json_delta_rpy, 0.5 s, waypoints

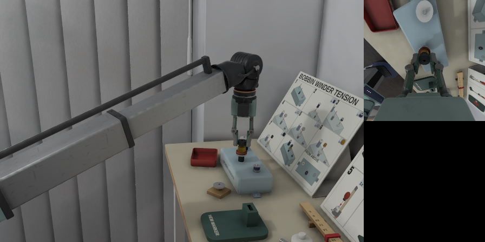R 847 572 122, 0 0 -100, 99 -16 0, 25. Base. Camera 694 -557 576, -2 94 -33, 100 2 0

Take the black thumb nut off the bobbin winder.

{"arm": {"position": {"x": -0.8, "y": 1.0, "z": 1.1}, "rotation": {"roll": 0.0, "pitch": 0.0, "yaw": 74.3}, "grip": 0.00}, "base": {"forward": -0.1, "left": 0.0, "turn_left": 0.0}}
